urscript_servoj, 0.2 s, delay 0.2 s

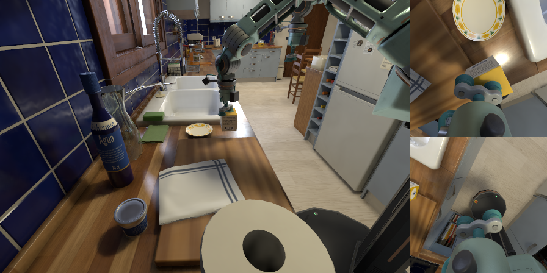R joints 139 -3 64 93 57 -48 9, 457 39 287, 0 0 -100, 0 -100 0, 40. L joints 127 -8 -34 98 -38 -31 4, 550 355 118, 0 -1 -100, 0 -100 1, 0. Torso joints 740. Camera 135 896 410, 61 -62 -50, -72 -69 -2
servoj([2.4330, -0.0491, 1.1146, 1.6317, 0.9977, -0.8299, 0.1548]) # right
rq_move(0) # right
servoj([2.2209, -0.1345, -0.5980, 1.7047, -0.6550, -0.5401, 0.0745]) # left
rq_move(255) # left
set_torso([0.740])

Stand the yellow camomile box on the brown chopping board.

servoj([2.1707, -0.0027, -0.7062, 1.6288, -0.6812, -0.5566, -0.0421]) # left
